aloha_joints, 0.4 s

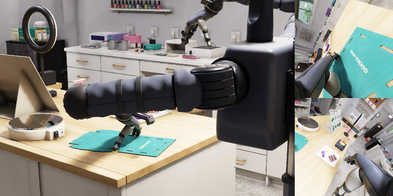R joints -2 118 22 108 106 -65 29, 479 -376 314, 0 0 -100, 100 0 0, 96, tips 15 -12 123, 21 106 124, 4 106 125, -13 107 122, -28 104 102. L joints 82 33 -100 105 58 -39 1, 534 8 -5, 35 6 -94, -20 98 -1, 96, tips 17 37 105, 20 -130 106, 4 -131 108, -13 -131 104, -31 -125 83. Torso joints 672. Base. Camera -500 1237 538, 59 -78 -23, -80 -60 -2
[1.435, 0.568, -1.750, 1.825, 1.020, -0.686, 0.011, 1.00, 0.017, 0.037, 0.105, 0.020, -0.130, 0.106, 0.004, -0.131, 0.108, -0.013, -0.131, 0.104, -0.031, -0.125, 0.083, -0.037, 2.065, 0.386, 1.883, 1.851, -1.133, 0.507, 1.00, 0.015, -0.012, 0.123, 0.021, 0.106, 0.124, 0.004, 0.106, 0.125, -0.013, 0.107, 0.122, -0.028, 0.104, 0.102, 0.672, 0.000, 0.000, 0.000]

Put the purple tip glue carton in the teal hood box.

[1.498, 0.553, -1.805, 1.784, 1.274, -0.591, -0.288, 1.00, 0.015, 0.034, 0.108, 0.023, -0.128, 0.108, 0.004, -0.130, 0.108, -0.013, -0.131, 0.104, -0.031, -0.126, 0.083, -0.038, 2.064, 0.385, 1.884, 1.849, -1.131, 0.508, 1.00, 0.015, -0.012, 0.123, 0.021, 0.106, 0.124, 0.004, 0.106, 0.125, -0.013, 0.107, 0.122, -0.028, 0.104, 0.102, 0.673, 0.000, 0.000, 0.000]
